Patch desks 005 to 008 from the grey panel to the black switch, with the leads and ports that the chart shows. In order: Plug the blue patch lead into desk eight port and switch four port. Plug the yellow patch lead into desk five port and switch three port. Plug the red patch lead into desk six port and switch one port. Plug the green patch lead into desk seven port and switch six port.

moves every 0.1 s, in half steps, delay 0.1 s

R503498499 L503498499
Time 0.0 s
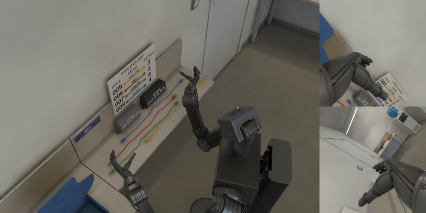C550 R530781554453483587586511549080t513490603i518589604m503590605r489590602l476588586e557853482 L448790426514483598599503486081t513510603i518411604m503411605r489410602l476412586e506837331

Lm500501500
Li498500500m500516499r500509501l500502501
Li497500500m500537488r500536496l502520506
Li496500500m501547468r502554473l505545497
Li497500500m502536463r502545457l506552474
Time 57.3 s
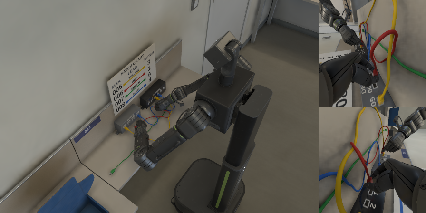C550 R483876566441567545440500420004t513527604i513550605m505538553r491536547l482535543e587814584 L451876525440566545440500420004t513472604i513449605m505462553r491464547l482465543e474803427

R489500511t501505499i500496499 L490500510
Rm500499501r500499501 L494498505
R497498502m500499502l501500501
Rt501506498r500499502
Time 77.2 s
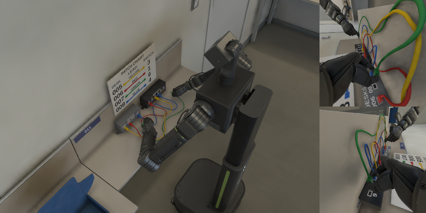C550 R513874595443567547436500423003t513529604i513551605m506538553r491536547l482535543e612799595 L462875530439566543442499418003t512471604i514449605m506462553r492464547l481465543e477808428

R465502530 L468502524
R470502523 L475500517t502490497i500509497
R479502516 L483500511t502494499i500505498
R486502508 L490500507t502497500i500503499m500501501l501501500
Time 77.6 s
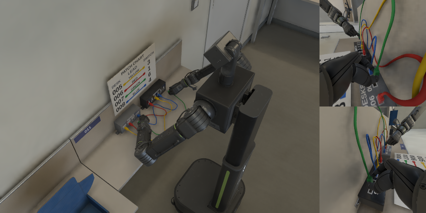C550 R507875600441568544440500420003t513529604i513551605m506538553r491536547l482535543e603797599 L456876535440566544441500419003t513471604i514449605m506462553r492464547l481465543e474806435

R492500506 Lt501496499m500501502r500501501l501501501
L498498501i500504499
R497498500 Lt500494499i500505499
hold
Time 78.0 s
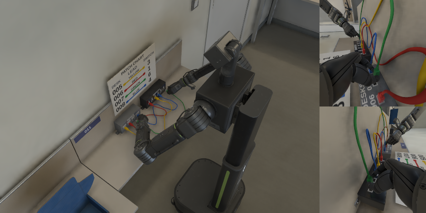C550 R505876602442568544440500420003t513529604i513551605m506538553r491536547l482535543e600797599 L454876536440567544441500420004t514472604i513448605m506463554r492465548l482466544e473806436

hold
hold
hold
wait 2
R500498497t502511496 L500500497t499495498i501506498m500500501r500500501l500500501
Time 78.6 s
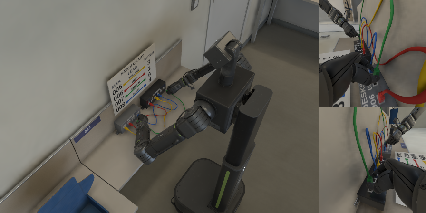C550 R505875602442568544440500420003t513529604i513551605m506538553r491536547l482535543e600797599 L454876536440567544441500419004t514471605i513447605m506463554r492465548l482466544e473806436

hold
hold
hold
hold
